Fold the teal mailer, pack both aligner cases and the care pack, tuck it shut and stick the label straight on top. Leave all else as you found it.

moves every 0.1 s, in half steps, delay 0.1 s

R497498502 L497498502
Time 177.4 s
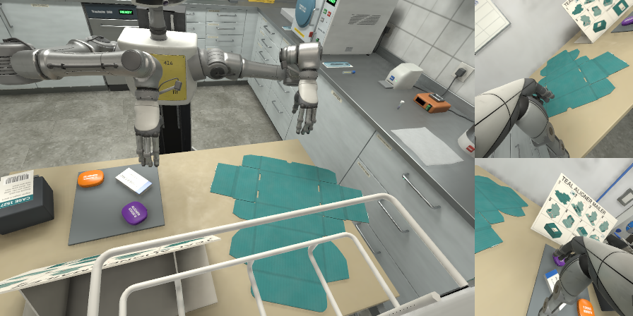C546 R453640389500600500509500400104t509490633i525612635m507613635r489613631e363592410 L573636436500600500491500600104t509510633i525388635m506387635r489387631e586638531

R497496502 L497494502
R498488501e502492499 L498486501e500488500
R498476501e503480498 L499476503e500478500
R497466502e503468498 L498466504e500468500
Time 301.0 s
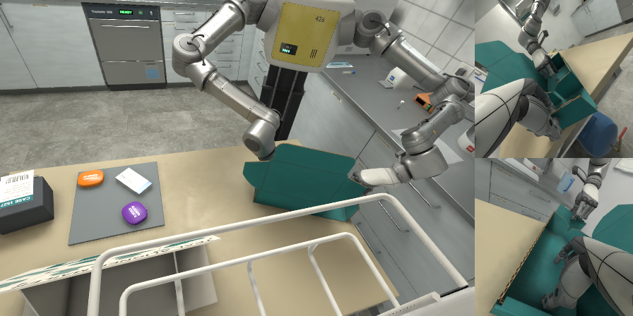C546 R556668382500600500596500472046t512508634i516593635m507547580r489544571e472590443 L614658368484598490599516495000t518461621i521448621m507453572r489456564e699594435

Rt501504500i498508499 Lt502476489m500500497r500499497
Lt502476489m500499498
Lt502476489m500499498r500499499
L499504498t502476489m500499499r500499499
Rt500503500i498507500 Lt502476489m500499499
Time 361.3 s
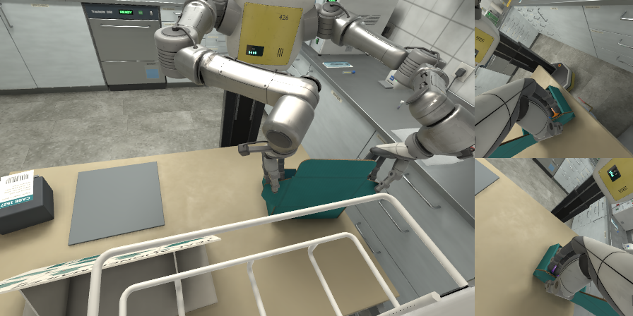C546 R538626350522592469499532595017t516534634i525568635m507566635r489567631e471569404 L611626356483592465515468407017t516467634i525434635m507433635r489432631e648573431

Rt500503500i500496500m500496500r500495500 Lt501495500i500505500m500505500
Rt500503500i500496500m500495500r500495500 Lt501495500i500505500m500505500r500505500
Rt500503500i500495500m500495500r500494500 Lt501495500i500505500m500505500r500505500
Rt501503500i500495500m500495500r500494500 Lt501495500i500506500m500505500r500505500
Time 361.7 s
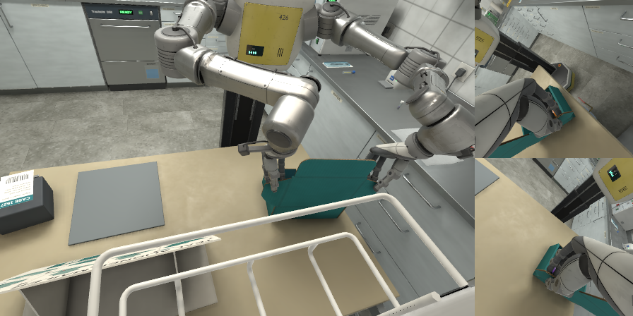C546 R538625350522592469499532595009t516537634i525563635m507561635r489561632e471569404 L611625356483592465515468407006t517461635i525440636m507439635r489437631e648573431

Rt501503500i500495500m500500499 Lt501494498i499504498m500502499r500505500
Rt500501500i499495500m500501500 Lt502478491i497511495m499505497r500506500
Rt501513496i498494497m500496498r500497499 Lt505465482i496518491m499508495r500504500
Rt503527488i497487493m499491496r500495498 Lt505462479i496521489m499510494r500506497
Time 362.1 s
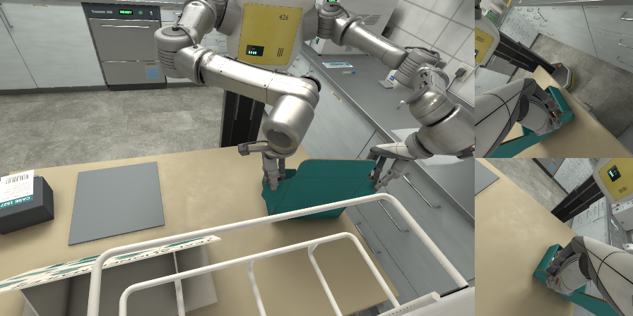C546 R538625350522592469499532595003t517539634i525558636m507559635r488557632e471569404 L611626356483592465515468407000t517459634i525442635m507442635r489444632e648573431

Rt505538480i496481489m499488494r500493497 Lt505463480i496523488m499511494r500507497
Rt504535481 L498496504499500498500t504464481
Rt504535481i496480490 Lt504464480i496522489m500510495r500506497
Rt504534481r501494497 Lt504464480
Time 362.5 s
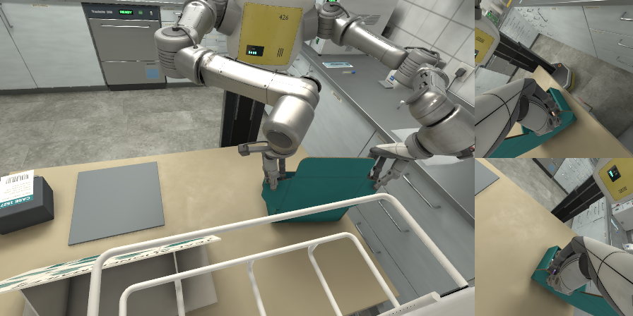C546 R538626350522592469499532595000t517543633i525557634m506556634r488555631e471569404 L611626356483592465515468407000t517457634i524443635m505443634r488445631e648573431

Rt504534482 L499498503t504464480
Rt503534482 Lt504464481
Rt503534482 Lt504464481r501505498
Rt503534482 Lt504464481
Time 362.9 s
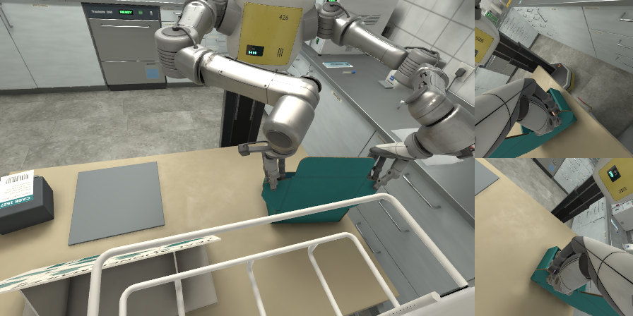C546 R538626350522593469499532595000t517543633i524557635m506556634r489554631e471568404 L611626356483592465515468407000t517457634i524443635m506443634r488446631e648573431

R497498507500508500500t503534482 L498498508500492500500t503464481
R498498513503524501500t503534482 L496496512503476501500t503464481m499509496
R500496516504536500500t503534482 L493496516505464501500t503464481
R501496518506540499500t503534482 L494496517505460501500t503464481e511498507
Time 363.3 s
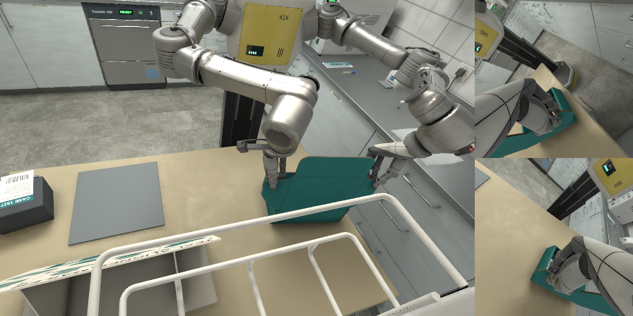C546 R538626351518593468509530595000t517543633i524557635m506556634r489554631e470569405 L611626357487593465525469408000t517457634i524443635m506443634r489445631e649573431

R501496518506540499500t503534482e486500499 L494496517505460501500t503464481
R503496517506540499500t502534482 L493496516507460503500t503464480
R505496516505540497500t502534482i497481490 L493496516507460503500t503464480r500506497
R505498516505540497500t502534482 L490498515507460503500t503464480
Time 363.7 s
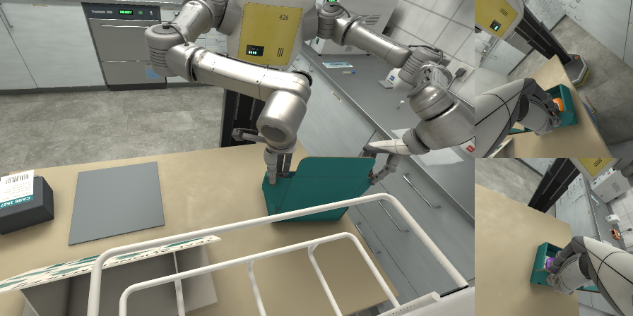C546 R539625354510594468535526590000t517543633i524557634m506556634r489555631e466568405 L610625360495594467550473417000t517457634i524443635m506443635r489445631e653572434

R505498516505540497500t502534482 L489498513505460504500t503464481
R505498516507540496500t502534482i496481491 L489498513505458504500t502464481
R507498515507540496500t502534482 L489496513505458504500t502464481
R508496514505540497500t502534482i496482491e485496502 L488496512505460504500t502464481
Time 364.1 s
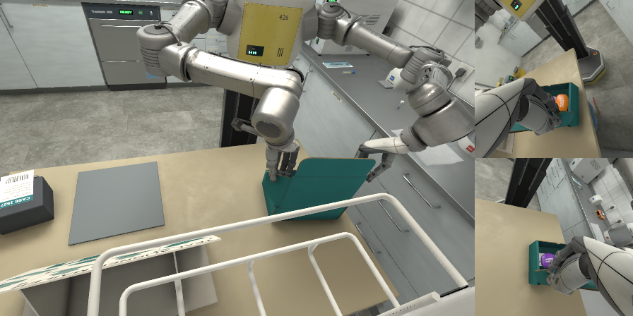C546 R540625357504595471559522578000t517543633i526556635m506556634r489555631e461569406 L608626363502595470571478434000t517457634i524443635m506443635r489445631e657573437

R508496514504542495500t502534482i495483491e481494504 L488496512503460505500t502464481
R509496511504542495500t502534482 L487496510503460505500t502465481
R509498511504540495500t502534482i497482491 L486496508503460505500t502465481
R511496510504540495500t502534482 L485496507504458507500t502465481
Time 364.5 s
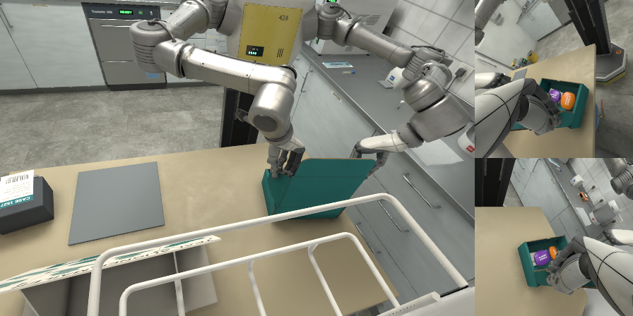C546 R542625359498596474579518558000t517543633i524556635m506556634r489556631e456568407 L605625364507596474588482455000t517457634i524443635m506443635r489444631e661574440

R511498510503540493500t501533482m499489495 L484498508502458508500t502465481e516500516
R511496507501540495500t501533482i499481490 L485498507501460506500t501465481
R511496507500540493500t501533483i500480490 L485496507501460506500t501465481
R511498507500542493500t501533482i499481490 L484498505500460507500t501465481
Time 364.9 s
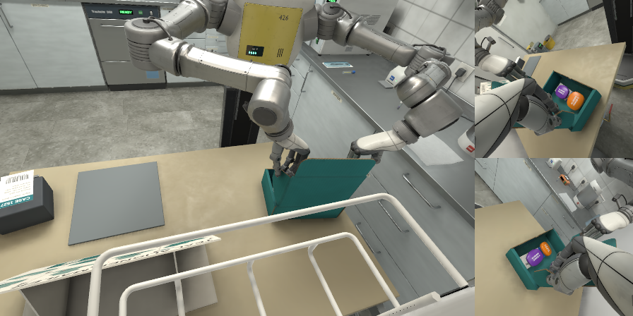C546 R545625360494597477593514535000t517543633i523556634m505556635r489556631e453568408 L602625365510597478597486481000t517456633i524443635m506443635r489444631e664574443

R513498506500542493500t501534482i497483492e492494502 L485498502500460507500t501465481
R514498503500540493500t501533482r500492496 L485498502500460507500t501465481
R508502509493532492500t500533482 L489500509491466505500t501465481
R500508523481516495500t500533483i500480490m501489494 L493508523479482501500t501465481r500508496
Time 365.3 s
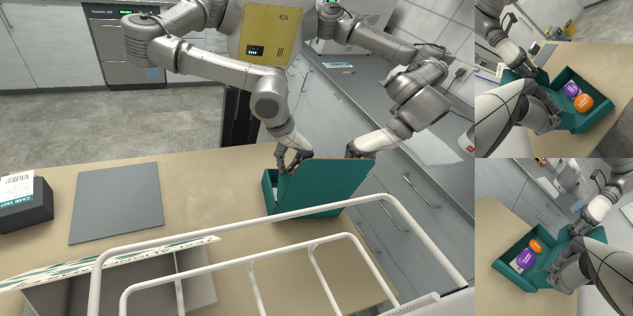C546 R548625361492598479599509507000t517543633i520556634m505556635r489556631e450566409 L599625366511598481599491509000t517456633i524443635m506443635r489444631e667574446

R496514535470506497500t500532483 L496514535469494500500t500466482
R494518541463502497500t499532483 L499518540464498498500t500466482
R495524543460500496500t499533483i498482491 L499522540461498498500t500466482
R494528541460500496500t499533483i498483492 L498526539461500498500t500466482
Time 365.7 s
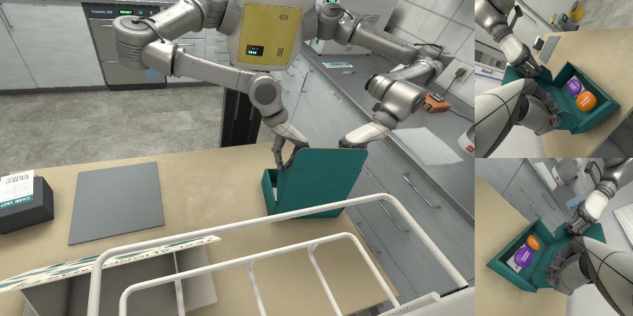C546 R548628367494591459600508502000t517543633i523556634m508556635r489556631e444570412 L599628371513591461599492515000t517456633i524443635m506443635r489443631e675576456

R495532538460500496500t499533483i497484492 L498532539461500498500t500466482i496521490
R495536538459500494500t499533483 L497536537458500497500t500466482
R496540535457500495500t499533483i500481490 L497540537456500496500t500466482
R495544534456502496500t499533483i499482491 L497542534455500499500t500466482i495520490
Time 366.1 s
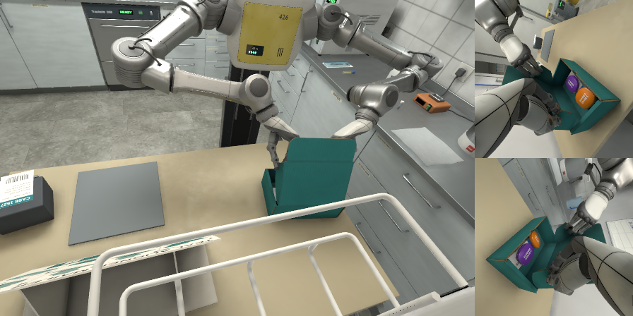C546 R547634373497576435600505501000t517543633i522556634m508556635r489556631e438586416 L598634378515576437598494516000t517456633i526443635m506443635r489444631e681587467

R495546531454502497500t499533483i498483492 L497544530455498499500t499466482
R496548528455502495500t499533483i497486493e499608545 L498546527454498497500t499466482
R497546523457500495500t499533483i496488494e498598548 L497546523456498496500t499466482
R497544518461500498500t499533483e501590548 L499542517460498496500t499466482
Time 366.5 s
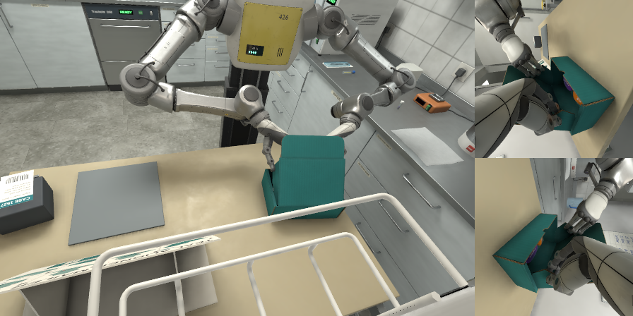C546 R547642378498552415600502499000t517543633i526555634m508556635r489556631e436608423 L597642383516553416598498517000t517456633i525443635m506443635r489444631e680612483

R497538514466502497500t499533483i497486493e502576546 L498536513466498497500t499466482
R496530509473502498500t498533483i498484492 L501530509473500498500t499466482i495521489
R497520507482500497500t498533483 L501520506483500499500t499466482
R498510504t498533483i496487494m498489494 L500510504490498499500t499466482
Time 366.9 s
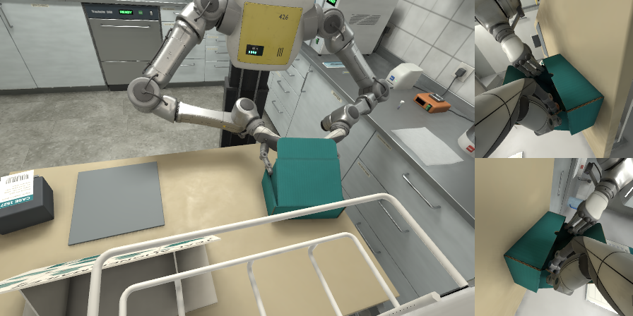C546 R547648380498533406600500498000t517542633i528555634m508556635r489556631e437622432 L597648385516533407598500517000t517456633i526443635m506443635r489444631e672632497

R498504501497500499500t499534482i494493497 Lt499466482i495520490
Rt499534483i494492497 Lt499466482
Rt498533483i496487494 Lt498466482
Rt498532483i497485492 Lt498466482i496521489
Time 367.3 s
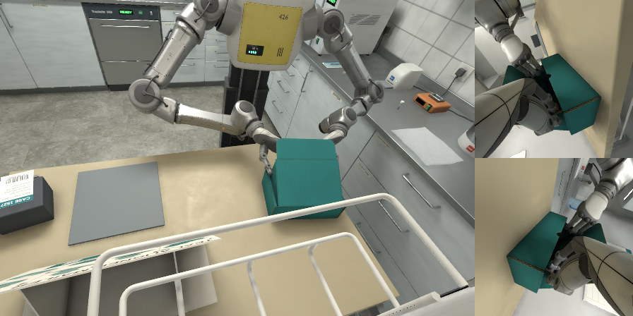C546 R547649380499531405600500499000t517543633i525557635m507557635r489556631e437625434 L597649385517531406598500518000t517456633i524443635m506443635r488444631e670636500

Rt498532483i497484492m499488493 Lt498466482
Rt498532483i496486493 Lt498466482e512484488
Rt498533483i495489495 Lt498466482i495520490e526462473
Rt498532483i496487494 Lt498466482e532446464
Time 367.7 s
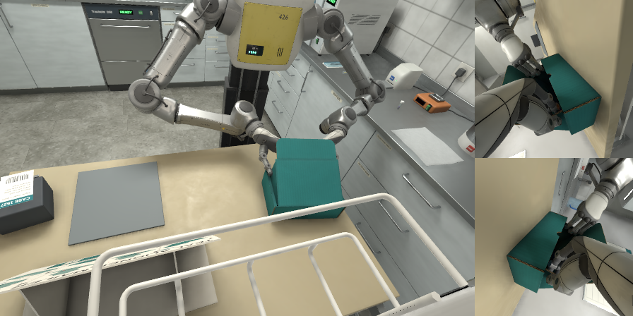C546 R547649380499531405600500499000t517543633i525556634m506556634r489556631e436625434 L597649385517531406598500518000t517457633i526444635m506443635r488444631e671635500

Rt498532484i497484493 Lt498466482e533440462
Rt498532484i497485493 Lt498466483e531436458
Rt498532484 Lt497466483r500509495e529432455
Rt497532484i498483492 Lt497466483e524428451
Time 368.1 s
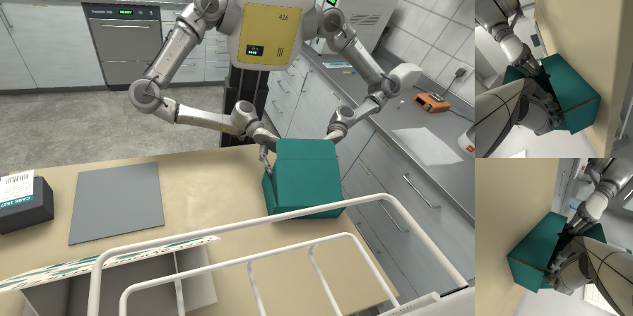C546 R547649380499531405600500499000t517543633i523556634m506556634r489556631e436625434 L597649385518530406598500519000t517456633i525443635m506443635r488444631e677623492

Rt497532483i498484492 Lt497466482e520424448
Rt497532483i496487494 L498498501t497466482r501508496e514424445
Rt498534482i494495497 L498498501t497466482e510420443
Rt498533483i495491496 Lt497466482e503418440
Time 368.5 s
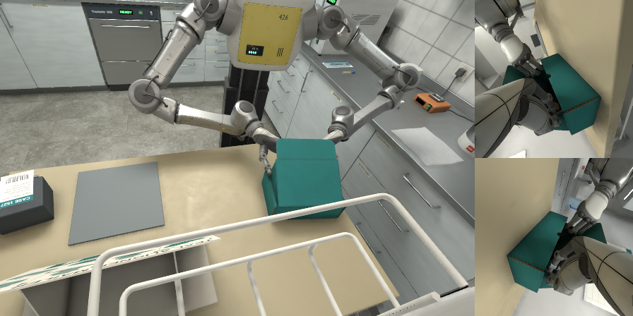C546 R547649380499531405600500499000t517542633i526555634m506556634r489556631e436625434 L597649385518530406598500519000t517457633i525443635m506443635r488444631e682608482

Rt497532484i496486494 L500498500503500501500t497466482e499418440
Rt497531484i496484493 Lt497467483e492422440
Rt497532483i497483492m499487493 Lt497467483e482422436
Rt497532484i498482492 Lt496467483e479422438
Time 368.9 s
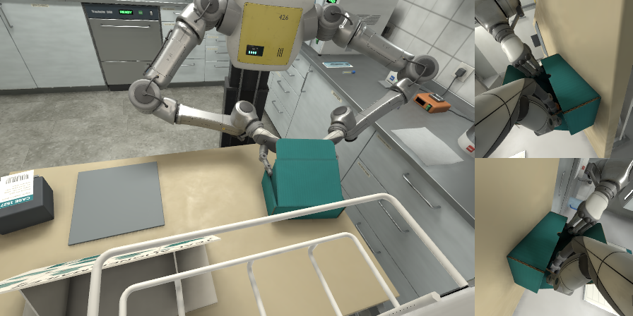C546 R547649380499531405600500499000t517543633i523557635m506556634r489556631e436625434 L597649385517531406598500518000t517457633i525444635m506443635r489444631e682591470

Rt497532484i498483492 L499498503t496467483e471424436
Rt497533483i497485493m503487493 Lt496467483e463426434
Rt497533483i497485493 Lt496467483e453428430
Rt496533483i498484492e499498503 Lt496467483e444428431
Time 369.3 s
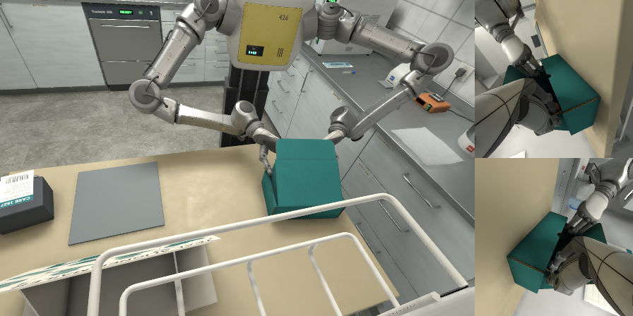C546 R547649380499531405600500499000t517543633i524556635m504556634r489555631e437625434 L597649385517531406598500518000t517457633i525444635m506443635r489443631e676576457

Rt496533483 Lt496467483e456452450
Rt496533483 Lt496467483
Rt496535483i494495498m500489494 Lt496467483
Rt496535482i494495498 L501498502t496467483
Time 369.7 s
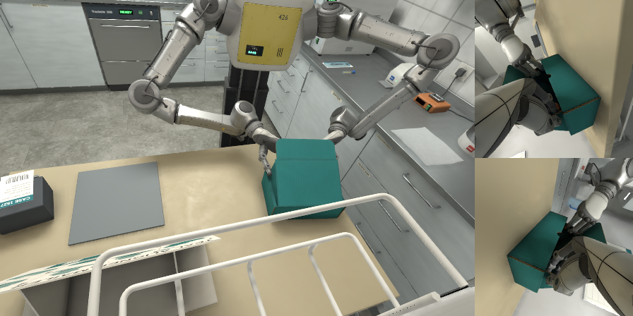C546 R546649380499531405600500499000t517541633i530554634m505555634r489555631e436625434 L597649385517531407598500518000t517457633i525444635m506443635r489444631e668565448

R499498503t496535483i494492497m501488494 Lt496467483
Rt496533483i495485493m502486492r500492496 Lt495467483
Rt495532483i495483492 Lt495467483
Rt497523490i497488495m499491495r500494497 Lt497476489i497515493m500507496r500506497
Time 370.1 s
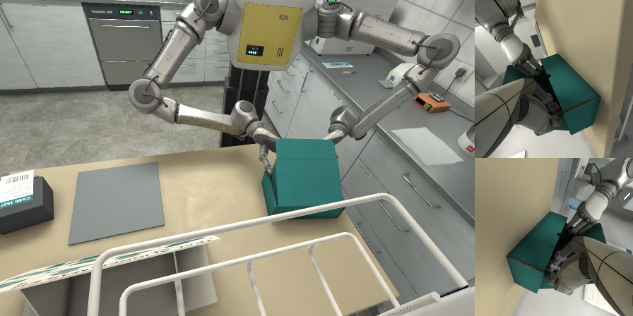C546 R547649380499531405600500499000t517543633i525557635m504556635r489555631e437625434 L597649385517531407598500518000t517457634i525444635m506443635r489443631e668565447

Rt498507498i500497499m503497499r500499499 Lt498493497i499504498m500502499r500502499
Rt500500499i504501501m504501501r501501500 Lt500501500i500499500m500499500r500499500
Rt500500499i501502500m502501500
Ri501502500m501501500r500501500 Lt500499500i500498500m500499500
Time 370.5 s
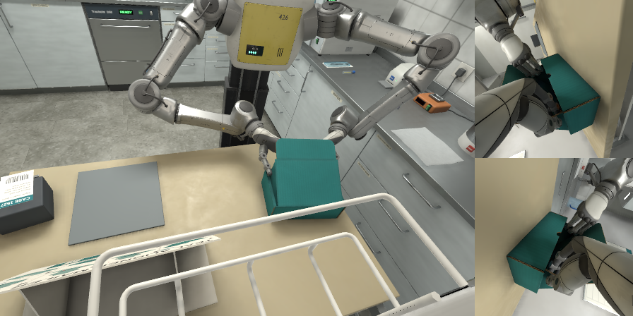C546 R546649380499531405600500499001t517540633i525557636m506557635r489557631e436625434 L598649385517531407598500518001t517459634i525443635m506442635r489442631e668565447

Rt500501500i501502500m500501500r500501500 Lt500499500m500499500r500499500
Rt500499500i501504500m500504500r500504500 Lt500501499i500496500m500496500r500497500
Rt499494500i501508500m500509500r500509500 Lt499506499i500492500m500493500r500494500
Rt498490500i500511500m500511500r500513500 Lt498511499i500489500m500490500r500490500
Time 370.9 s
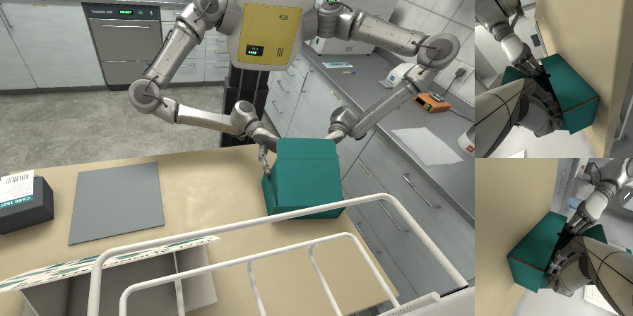C546 R546649380499531405600500499006t517538634i526561635m507560635r489559631e436625434 L598649385517531407598500518005t517461634i525440635m506439635r489440631e668565448

Rt498490500m500509500r500510500 Lt498510500m500492500r500490500
Rt499495500 Lt499504501
Rt500500501i499501500
R497496507t500500501i499502500m500503500r500502500 L499496505t500501500i499497500m501497500r500497500
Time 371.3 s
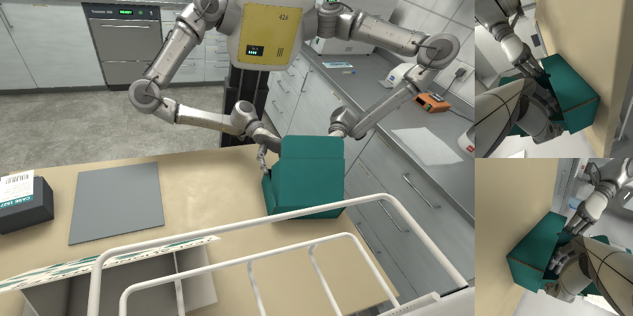C546 R547649380499531405600500499026t515529633i525570635m507570635r489571631e436625434 L598649385517531407598500518024t515470634i525430635m506430635r489429631e668565448

R494484525t499497500i500506500m500506500r500506500 L498490515t499503500i499495500m501495500r500496500e509506511
R483470541t499493500i500509500m500509500r500509500 L495482531e523512526
R456452543t498490500i500511500m500510500r500511500 L492472545
R432444527503500501500t498489500i500511500m500511500r500511500 L488462549499500505500e538520547
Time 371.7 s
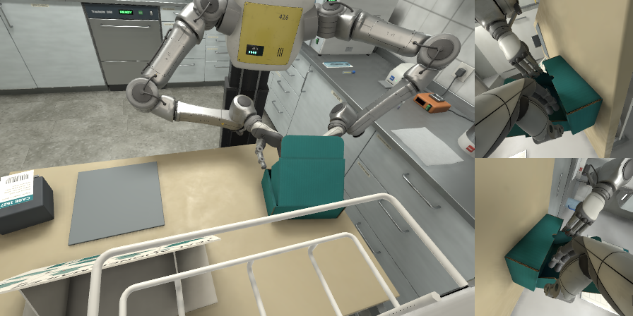C546 R544645385499531405600500499037t514525634i525578635m507578635r489578631e435624435 L597647389518532407598500519031t515472634i524426635m507426635r489425631e671566450

R419446486521502499500t498489500i500511500m500511500r500511500 L479454543496494521500e540538551
R427454444537502499500t498489499i500511500m500511500r500511500 L474450534495488538500e525542534
R453464409547502497500t498489500i500511500m500511500r500511500 L469448523495484550500e505538509
R479474391552502497500t498489500i500510500m500510500r500510500 L466446518492484554500e495540496
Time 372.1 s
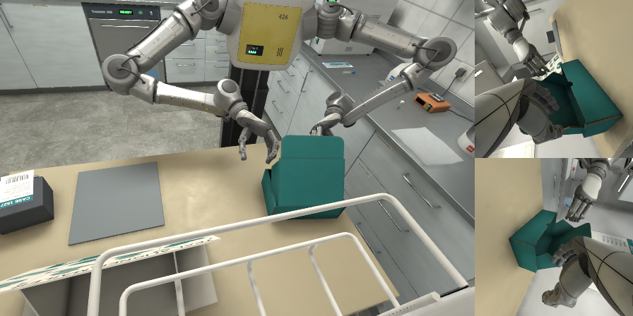C546 R529635381499547412600500498064t512511634i525592635m507591635r489592631e420608435 L593637397517533407595519524031t515473634i524425635m507425635r489425631e677572459

R500480383554500496500 L465446516494484555500
R514480387552500497500 L464444517494484555500
R534488398552502497500 L460448515494482555500
R557494412554502496500 L454452509492482554500e461570465
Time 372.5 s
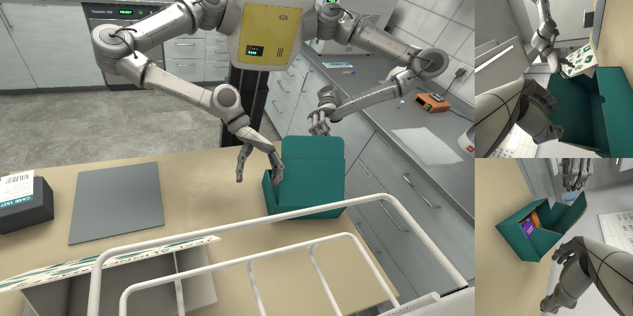C546 R530634357499576435600499497082t511502634i525600635m507599635r489600631e424582424 L585626400515537408577554534031t515473634i524425635m507425635r489425631e676581458

R582504439554502496500 L449458500492482554500e447574455
R598508462549502496500e642438441 L446464495492482554500e436580452
R607516484543502498500e634500452 L442468493492482556500e427584453
R606526497536502497500e621536465 L440468494492482554500e420582457
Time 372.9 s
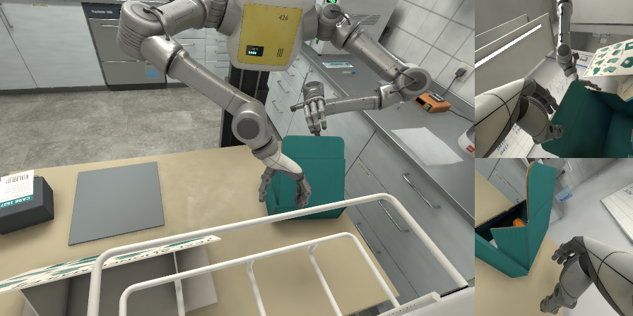C546 R548636346501594467600497495082t511502634i525600635m507599635r489600631e449562410 L575618399512538408546580539031t515473634i524425635m507425635r489425631e667596450

R585540502522500498500e600546477 L443472495493484551500e421588473
R560550503 L452476494493486546500e426598498
R533552504 L462480495494486544500e436604518
R515542505 L473486498496488535500e445594529
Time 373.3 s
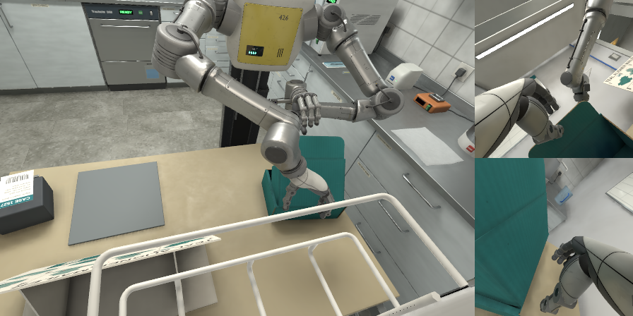C546 R564645346502598480600497495082t511502634i525600635m507599635r489600631e469569405 L565613397509538408510591539031t515473634i524425635m507425635r489425631e651614445

R503524505 L484492500496494521500e468556521
R498508504 L494496501497498507500
hold
hold
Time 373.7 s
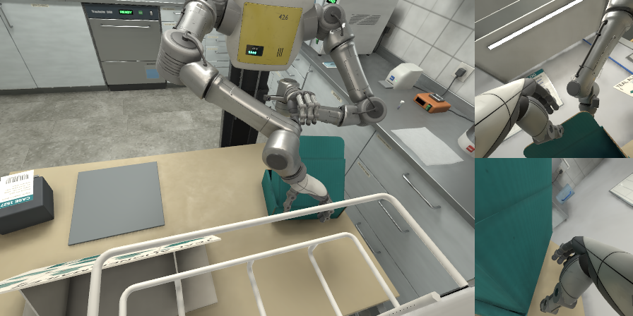C546 R565649346502598480600497495082t511502634i525600635m507599635r489600631e472572404 L562611397508538408497592538031t515473634i524425635m507425635r489425631e643627449

hold
R498502504 L498500501t500499500i500499500
R498518508500498500500 L498506492t501495500i500502500m500503500r500504500
R501532513 L498512480500498500500i500503500m500504500r500505500
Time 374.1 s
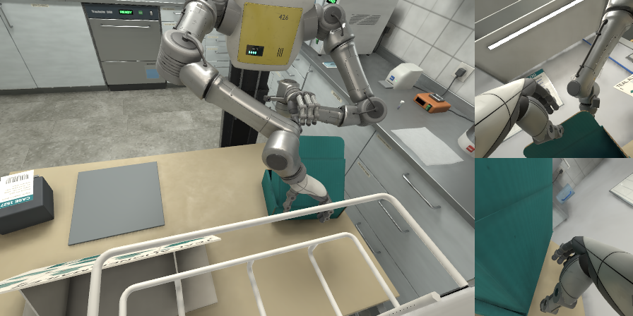C546 R565650346502598479600497495082t511502634i525600635m507599635r489600631e472573404 L562612396508538408497593538031t515472634i524425635m507425635r489425631e643627449

R501524513500498500500 L500516472m500504500
R499508510 L500518469i500504500m500503500
R498498508 L501514474500498500500t500499500i501500500m499500500
R499498510 L499510482t501491497i500504499m500502499e499494494
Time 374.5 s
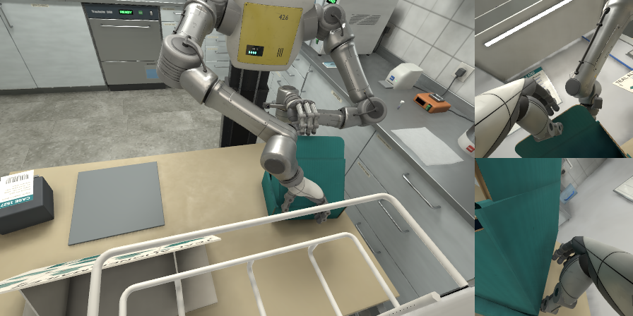C546 R565655348502598480600497496082t511502634i525600635m507599635r489600631e472575405 L562615390509538408496592538022t515468634i524429635m507430635r489430631e643627449

L498504492t500501500i500501500m500501500
L499500498t500497499i500502500
Lt500493498i499504499m500502499
Lt500502501i500499501m500500501r500501500
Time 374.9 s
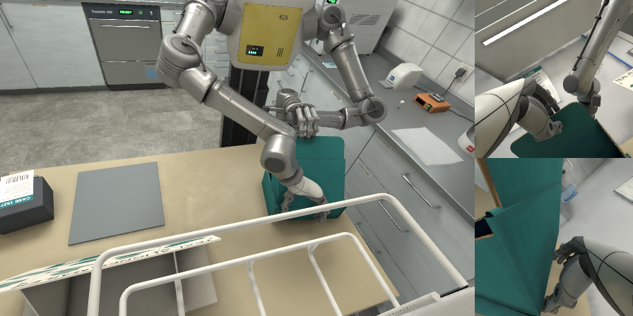C546 R565655348502598480600497496082t511502634i525600635m507599635r489600631e471575405 L562617388509538408496592538018t516465633i525431635m507431635r489430631e643627449

Lt500501502i500502501m500504501r500504500
Lt499502502m500503501r500505500
Lt500497501i500505500m500506500r500505500
Lt501495500i500506500m500506500r500505500
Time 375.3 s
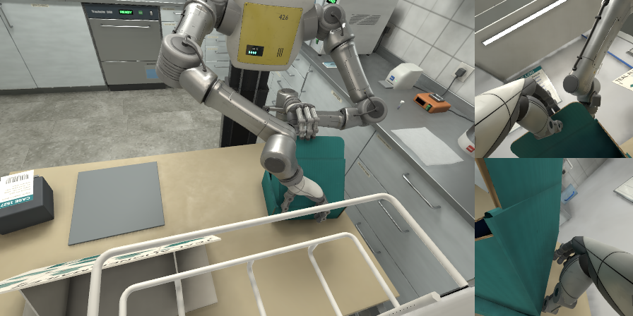C546 R565655348502598480600497496082t511502634i525600635m507599635r489600631e471575405 L562617388509538408496592538014t516464634i525433636m507434636r489434631e643627449

Lt501495500i500506500m500506500r500505500
Lt501495500i500506500m500506500r500505500
Lt501495500i500506500m500506500r500505500
Lt500499499m500501499r500501500
